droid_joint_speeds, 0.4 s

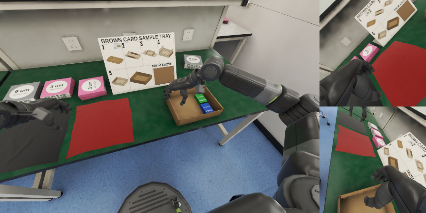R joints 74 64 -64 110 88 -61 -8, 485 -224 105, -5 2 -100, 64 77 -1, 57, tips 15 11 124, 21 83 126, 4 83 125, -12 84 122, -28 85 109. L joints 46 52 -27 123 52 -86 30, 489 242 126, 3 -1 -100, -97 25 -3, 59, tips 15 -9 124, 21 -84 125, 4 -84 125, -13 -84 121, -28 -87 109. Torso joints 189. Base. Head -17 43. Camera 148 -25 535, 58 -22 -78, -29 -96 5

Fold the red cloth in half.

[0.07, -0.41, -0.09, 0.17, -0.78, -0.17, 1.14, 0.40, 0.000, -0.002, 0.000, 0.000, 0.000, 0.000, 0.000, 0.000, 0.000, 0.000, 0.000, 0.000, 0.000, 0.000, 0.000, -0.03, -0.06, -0.07, -0.10, -0.15, 0.03, 0.05, 0.38, 0.000, 0.000, 0.000, 0.000, 0.000, 0.000, 0.000, 0.000, 0.000, 0.000, 0.000, 0.000, 0.000, 0.000, 0.000, 0.000, 0.000, 0.000, 0.000, 0.00, 0.00]
